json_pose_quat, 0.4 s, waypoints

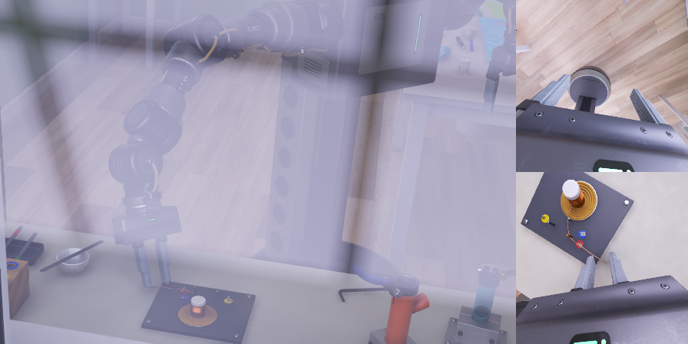R 452 -840 766, 42 -2 -91, -3 -100 0, 26. L 526 -43 999, 0 0 -100, 0 -100 0, 110. Camera 1580 -1496 1604, -72 55 -43, 58 81 8
{"right": {"position": [0.452, -0.840, 0.766], "rotation": [0.004, 0.976, -0.015, 0.217], "gripper": 0.026}, "left": {"position": [0.526, -0.043, 0.999], "rotation": [0.000, -1.000, -0.001, 0.000], "gripper": 0.110}}

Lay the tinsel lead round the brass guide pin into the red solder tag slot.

{"right": {"position": [0.450, -0.840, 0.772], "rotation": [0.005, 0.976, -0.016, 0.217]}}
